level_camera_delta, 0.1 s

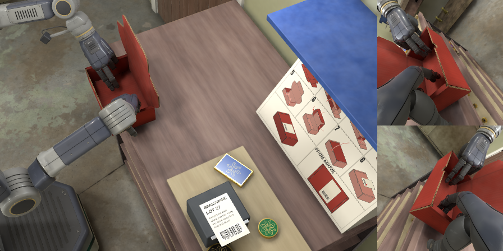R -167 1086 707, 25 97 8, -34 1 94, 60, tips 15 10 124, 24 85 126, 6 84 125, -10 40 61, -21 39 59. L -254 1090 892, 22 97 13, -49 -1 87, 96, tips 15 12 123, 23 -106 124, 6 -106 125, -11 -41 59, -22 -39 59. Base. Camera 1878, 0 84 54, 100 0 0

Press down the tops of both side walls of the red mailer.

R498517495497500503499t500500500i500499499m500500500r500500505l500499500 L497520502499500503500t500500501i500500500r500501506l501500499 B500500500
